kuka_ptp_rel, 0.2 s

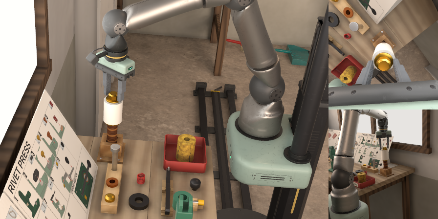R joints -25 21 -5 86 2 73 147, 529 197 220, 0 0 -100, 81 -59 0, 42. Torso joints 421. Camera 417 1569 1064, -2 -84 -54, -100 -2 8

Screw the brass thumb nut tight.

PTP_REL {A1 0.64, A2 0.13, A3 0.78, A4 -0.21, A5 -0.27, A6 0.03, A7 -4.31}
